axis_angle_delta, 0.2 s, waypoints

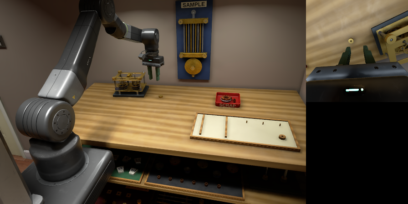R 725 -131 122, 0 0 -100, 29 96 0, 34. Base. Camera -381 -472 592, 84 27 -47, 27 -96 -8

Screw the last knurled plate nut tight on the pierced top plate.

position: 0.1 -2.3 -4.0; rotation: 0.00 0.00 1.00 17.5
